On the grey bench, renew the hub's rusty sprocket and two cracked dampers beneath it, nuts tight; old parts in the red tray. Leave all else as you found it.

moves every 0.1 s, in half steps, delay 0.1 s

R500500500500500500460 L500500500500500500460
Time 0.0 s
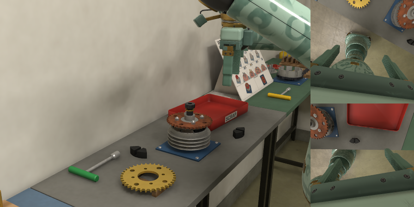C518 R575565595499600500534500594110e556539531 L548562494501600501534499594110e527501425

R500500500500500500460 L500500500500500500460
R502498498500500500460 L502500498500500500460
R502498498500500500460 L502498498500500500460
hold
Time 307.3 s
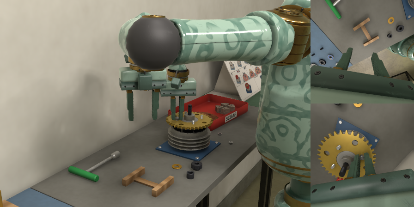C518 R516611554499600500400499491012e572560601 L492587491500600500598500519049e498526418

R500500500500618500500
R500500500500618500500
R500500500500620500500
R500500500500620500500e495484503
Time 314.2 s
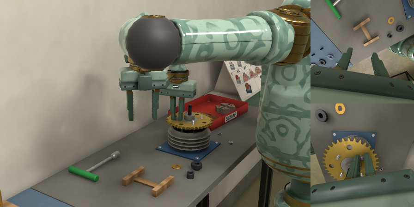C518 R516611554499600500409499542012e572558602 L492587491500600500598500519049e498526418

R500498500500606500500
R500498500500582500500
R500498500500554500500
R500498500500540500500
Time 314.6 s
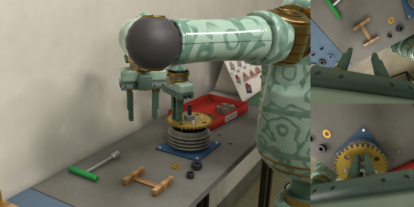C518 R516611554499600501455499590012e571555603 L492587491500600500598500519049e498526418

R500498500500536500500
R500498500500536500500
R500498498500540500500
R500498498500566500500e500494502
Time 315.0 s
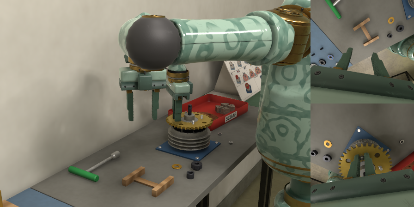C518 R516611554499600501478499598012e570553603 L492587491500600500598500519049e498526418

R500498498498594500500
R500498500498606500500
R502498498500604500500
R500500498500478500500
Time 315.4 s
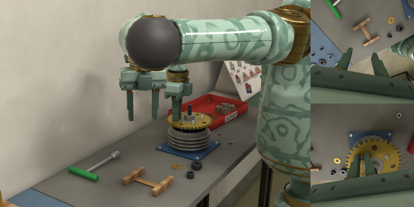C518 R516611554499600500546500589013e570551603 L492587491500600500598500519049e498526418

hold
hold
hold
hold
R500498500500500500511
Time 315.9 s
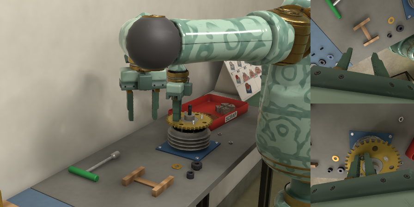C518 R516611554499600500529500596012e570551603 L492587491500600500598500519049e498526418

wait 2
R502500500
R502496500
R502478500
R500458500
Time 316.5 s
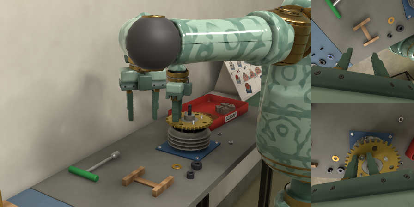C518 R516611554499600500529500596023e570551603 L492587491500600500598500519049e498526418

R500450500
R508448501500496500500
R534444506500486500500
R563448512500474500500e527474543
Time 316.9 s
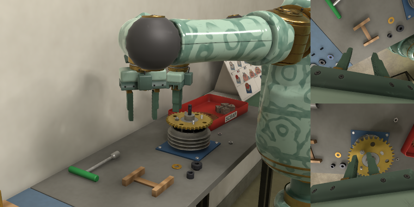C518 R517602554499600500528500596023e569544605 L492587491500600501598500519049e498526418

R590486519500470500500e546504554
R608530522500468500500
R614560521500468498500
R608572520500468498500
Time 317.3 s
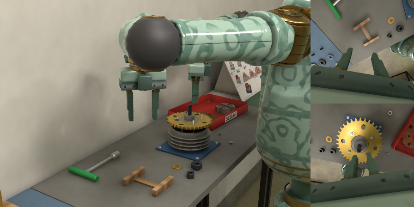C518 R534598558498600500508500600023e578544616 L492587491500600501598500519049e498526418

R602580519500468498500
R594582518500468498500
R581582513500470498500e575568514
R561578510500472500500
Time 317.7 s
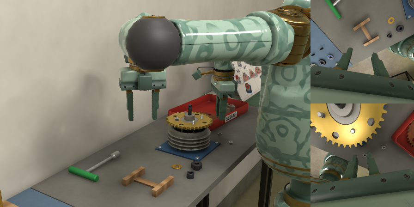C518 R555615562499600500485500599023e594556624 L492587491500600501598500519049e498526418

R534560506500482500500
R512542502
R500526500
R498516500
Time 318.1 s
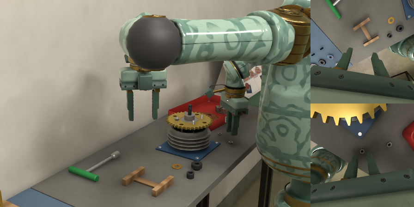C518 R563627563499600500471500596023e604566624 L492587491500600501598500519049e498526418

hold
hold
R500500500
R500506500
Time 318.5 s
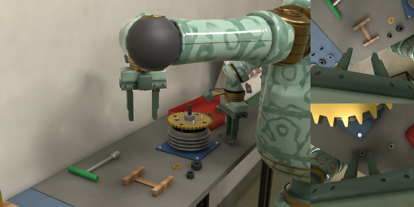C518 R563630563499600500472500596023e604567623 L492587491500600500598500519049e498526418

R500514500
R500522500
R502526500
R502520500
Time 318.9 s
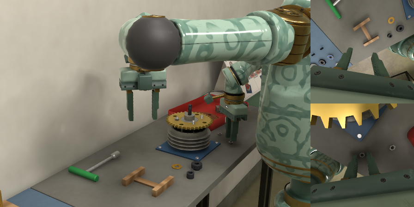C518 R563633563499600500472500596023e605569622 L492587491500600500598500519049e498526418

R500512500
hold
R500500498500500500486
hold
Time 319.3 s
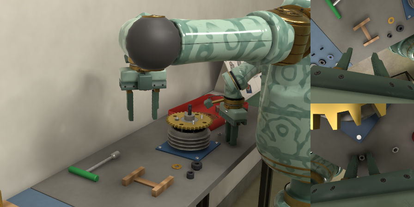C518 R563636563499600500472500596023e605571622 L492587491500600500598500519049e498526418

hold
hold
R500500500500500500497
R500500500500500500505
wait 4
R502478500
R500460500502492500500
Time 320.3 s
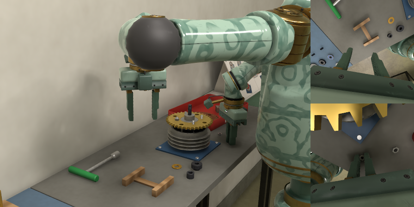C518 R563636563499600500472500596012e605571622 L492587491500600500598500519049e498526418

R496456499500456500500
R492460499500414498500
R486462498500396498500
R482460497500392500500e478480500
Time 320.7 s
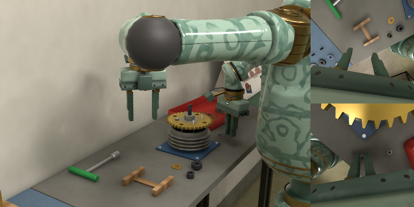C518 R562628563499600500443500582012e602565623 L492587491500600500598500519049e498526418

R478458496500390500500e478482498
R479458494500390500500e476480496
R475458494500390500500e476480496
R475460494500392500500e477484494
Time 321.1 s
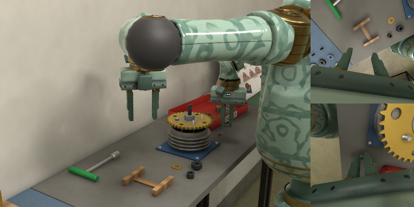C518 R558619562500600500401500516012e597561623 L492587491500600500598500519049e498526418

R474460496500392500500e479486494
R474460496500390500500e479488492
R472460495500390502500
R472460495500390502500
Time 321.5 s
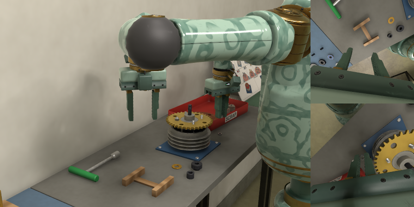C518 R552611561500600500420500440012e592558622 L492587491500600500598500519049e498526418

R472462495500390500500
R472462495500390500500e478498484
R471462493500390500500e477504482
R471464493500392500500e477504480
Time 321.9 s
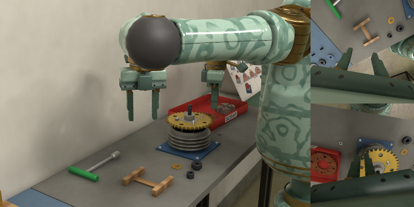C518 R546602560499600500488500401012e588556620 L492587491500600500598500519049e498525418

R470466495500390500500e477506478
R472472495500390500500
R477486494500390502500
R479500494500398502500
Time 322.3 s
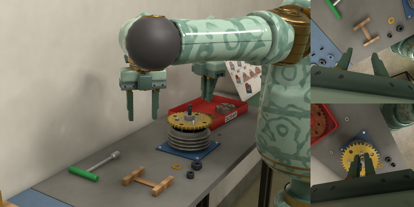C518 R540595559500600500563500422012e583557615 L492587491500600500598500519049e498526418

R488522498500436500500e502544476
R498540500502476500500
R502544500
R500536500
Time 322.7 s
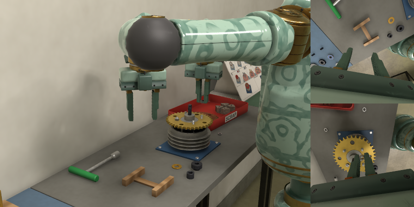C518 R537599558500600500592500461012e583565611 L492587491500600500598500519049e498526418

R500524500
R500516498
hold
R502502500
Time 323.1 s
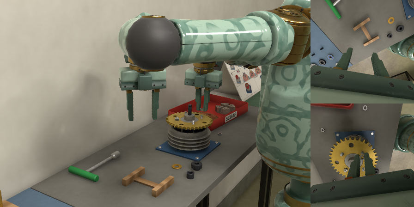C518 R537605559499600501592501461012e586571609 L492587491500600500598500519049e498526418

hold
hold
hold
R500502498
R500506498498500500500
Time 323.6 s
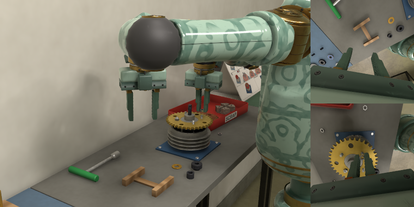C518 R537605559499600501592501461012e586571609 L492587491500600500598500519049e498526418

R500508500
R500510500
R500510500
R502508500
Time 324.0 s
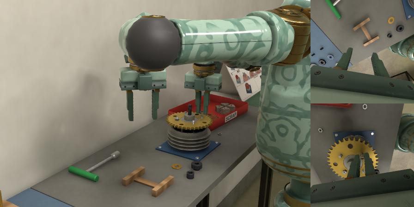C518 R537608558499600500592500461012e587573608 L492587491500600500598500519049e498526418

R502508500
R500508500
R500510500
R502496500
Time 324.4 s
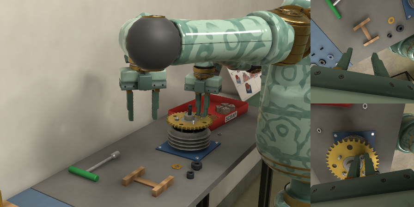C518 R537609558499600500592500461012e588574607 L492587491500600500598500519049e498526418

hold
hold
hold
hold
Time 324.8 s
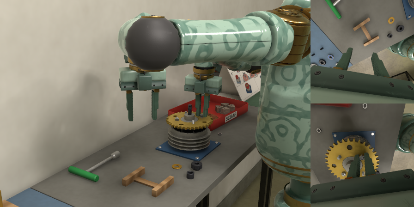C518 R537609558500600500592500461012e588574607 L492587491500600500598500519049e498526418

R500498500
hold
R498500498
R498500498
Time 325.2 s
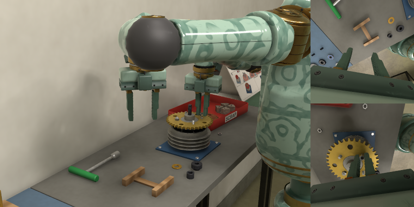C518 R537609558499600500592500461012e587574608 L492587491500600500598500519049e498526418

R500500498
hold
R502500498
R504500499
R504500501
hold
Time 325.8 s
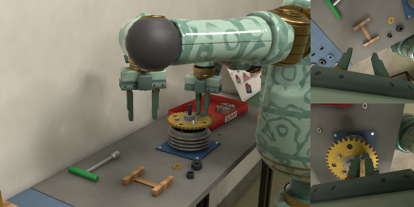C518 R537609558499600500592501461012e587574607 L492587491500600500598500519049e498526418

R502500502
hold
R499500504
hold
R498500502
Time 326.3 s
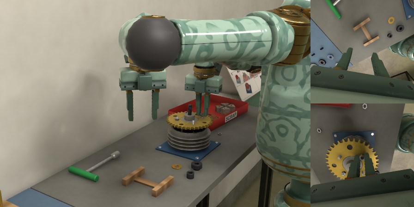C518 R537609559499600500592501461012e588574608 L492587491500600501598500519049e498526418

R498500500
R498500498
hold
R500500498
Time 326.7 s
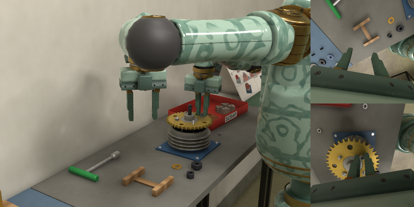C518 R537609559500600500592500461012e587574607 L492587491500600500598500519049e498526418

R502504500
R502508500
R502506500
hold
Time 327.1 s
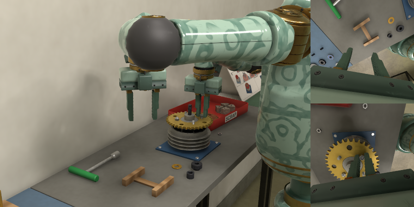C518 R537610558499600500592501461012e588575607 L492587491500600500598500519049e498526418

hold
R500504500500548500500
R500504500500596500500e494482511
R500504500500616498500
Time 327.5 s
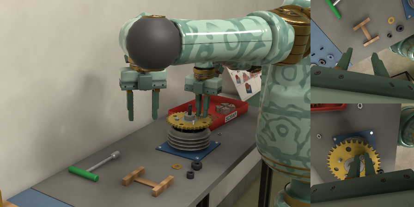C518 R537610558499600500587501450012e588574608 L492587491500600500598500519049e498526418

R500504500500618498500e494478513
R502504500500618500500
R502504500500618500500
R500504500500618498500e492478511
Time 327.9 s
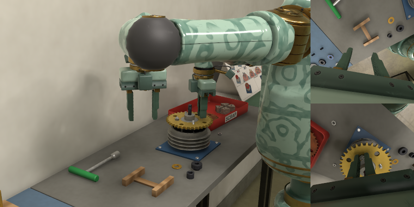C518 R537610558499600500509500400012e586569611 L492587491500600500598500519049e498526418

R500504500500618498500
R500504498500618500500
R500504498500618500500e495480507
R500504500500618498500
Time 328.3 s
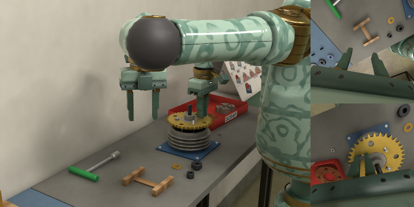C518 R537610558499600500431499428012e585563613 L492587491500600500598500519049e498526418

R502504500500618498500
R502504500500618500500e495480505
R500504500500618500500
R500504500500618498500
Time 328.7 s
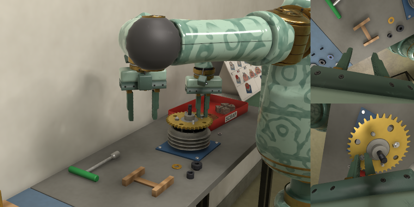C518 R537610558499600500400499505012e583558615 L492587491500600500598500519049e498526418

R500504498500618498500e493482503
R500504498500620500500
R500504498500618500500
R500504500500618500500
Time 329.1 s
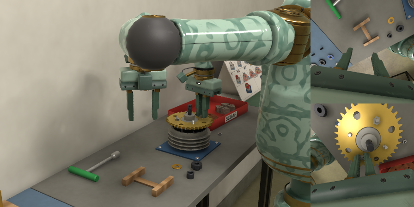C518 R537610558499600500431499572012e582554616 L492587491500600500598500519049e498526418

R500504500500618500500e495484503
R500504500500618500500
R500504500498618500500
R500504500498618500500
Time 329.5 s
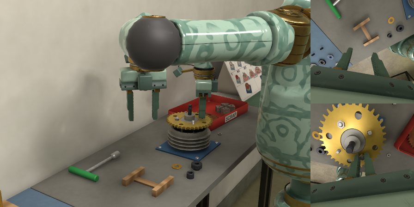C518 R537610558499600500519500598012e580549616 L492587491500600500598500519049e498526418

R500504500500612500500e496484499
R500504500500572500500
hold
hold
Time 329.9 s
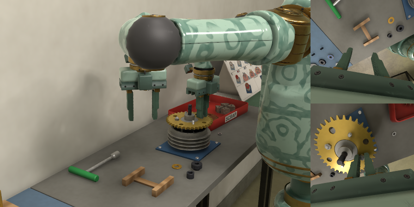C518 R537610558499600500574501568012e580545617 L492587491500600500598500519049e498525418

hold
R500500500
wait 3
R500500500500500500510
R500500500500500500509
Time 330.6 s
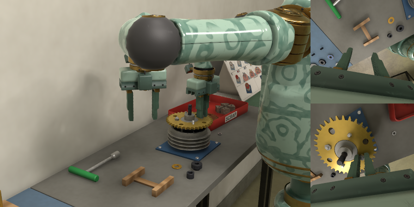C518 R537610558499600500574501567015e580545617 L492587491500600500598500519049e498526418

hold
hold
R502500500500482500500
R502500500500438500500
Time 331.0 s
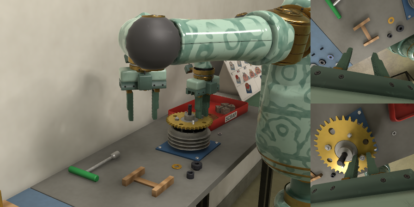C518 R537611558499600500573501568021e580545617 L492587491500600500598500519049e498526418

R500502498500400500500
R502502498500384500500e507526497
R502500500500382500500
R502498500500380500500
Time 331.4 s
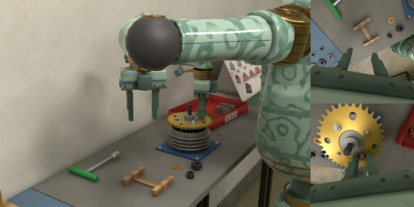C518 R537611558500600500521500598021e580548616 L492587491500600500598500519049e498525418

R500498500500380502500e507524497
R500500500500382502500
R500500500500382500500
R500500500502382500500e505524493
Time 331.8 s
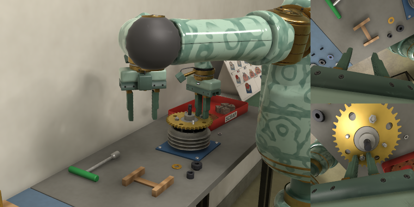C518 R537611558499600500439500579021e582553616 L492587491500600500598500519049e498526418

R500500500502380500500
R502498500500380502500
R502498500500382500500e509526495
R500500500500380500500
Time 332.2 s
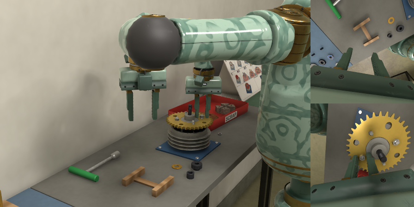C518 R537610558499600500400499493021e583558615 L492587491500600500598500519049e498525418

R500500500500380500500
R500498500500382502500
R502498498500382502500e508526491
R502500498500380500500
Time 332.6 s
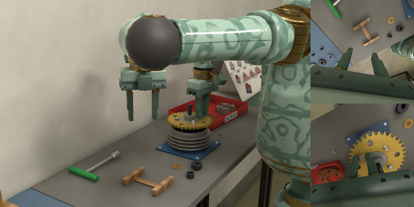C518 R537610559499600500441500419021e585563613 L492587491500600500598500519049e498525418

R500500500500380500500
R500498500500382500500e508526487
R500500500500382500500
R500500500500382502500
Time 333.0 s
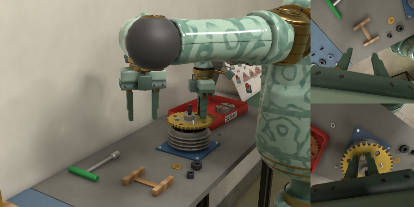C518 R537610558500600500525500403021e586568611 L492587491500600501598500519049e498526418

R500500500500382502500e509526485
R502498500500380500500
R502498500500398500488e507524485
R500500500500444500500
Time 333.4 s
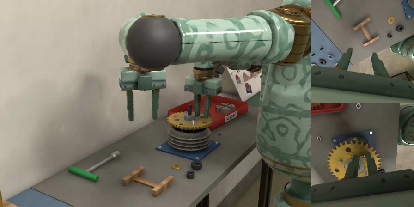C518 R537610559500600500589500455016e588573608 L492587491500600500598500519049e498525418

R500500498500482500500
hold
R500500498500520500497
R500500498500564500497
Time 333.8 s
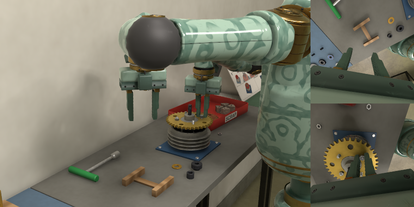C518 R537610559500600500595500470012e588575607 L492587491500600500598500519049e498526418

R500500498500602500497e496480513
R500500500500618500505
R500500500500618500500
R500500500500618500500e494476513
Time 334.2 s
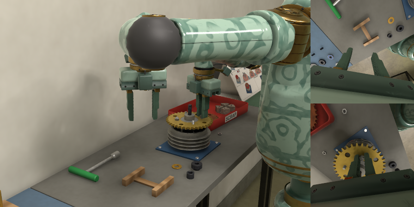C518 R537610558500600500559500419012e587571609 L492587491500600500598500519049e498525418

R500500500500618500500
R500500500500620500500
R500500500500620500500e492476509
R500500500500618498500
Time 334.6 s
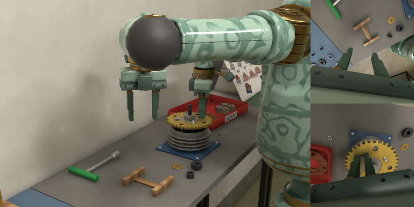C518 R537610558499600500466499406012e586565612 L492587491500600500598500519049e498525418

R500500502500618498500
R500500502500620500500e493478507
R500500502502620500500
R500500502500618498500
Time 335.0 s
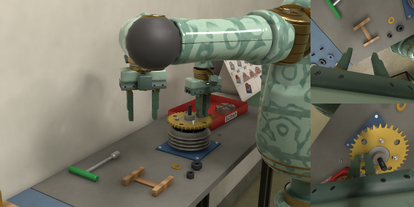C518 R537610558499600500411499455012e584560614 L492587491500600500598500519049e498525418

R500500500500618500500e493480505
R502500500500620500500
R502500500500618498500
R502500500500618498500e493478503
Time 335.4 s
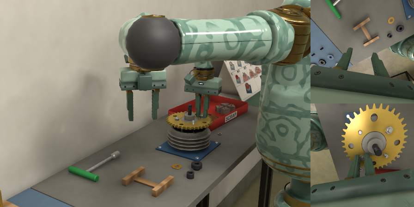C518 R537610558499600500413499550012e583555615 L492587491500600500598500519049e498526418

R502500500500618500500
R502500500500618500500
R502500500500618498500
R502500498500618498500e494482501
